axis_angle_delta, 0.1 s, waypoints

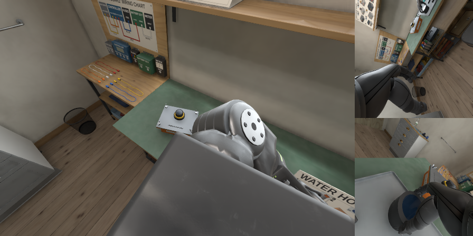R 107 -408 869, 0 0 -100, 99 17 0, 74, tips 13 -2 105, 20 86 105, 6 82 105, -8 33 51, -18 33 46. L 495 402 1091, 42 3 -91, -9 100 0, 56, tips 13 -5 105, 20 -74 106, 5 -74 106, -8 -34 55, -18 -33 50. Base. Head -60 53. Camera 87 -62 1533, 30 -52 -80, -87 -50 0

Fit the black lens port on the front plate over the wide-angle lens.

right position: 0.0 -0.1 -0.1; rotation: 0.03 -0.67 0.74 0.4; gripper: 5.9; thumb: 0.1 2.6 0.0; index: 0.0 -1.2 0.3; middle: 0.0 -1.2 0.0; ring: 0.0 0.0 -0.1; little: 0.0 0.0 -0.1
left position: 0.0 0.0 0.0; gripper: 5.6; thumb: 0.0 0.0 0.0; index: 0.0 0.0 0.0; middle: 0.0 0.0 0.0; ring: 0.0 0.0 0.0; little: 0.0 0.0 0.0
base: 0.0 0.0 0.0
head: 0.4 0.0
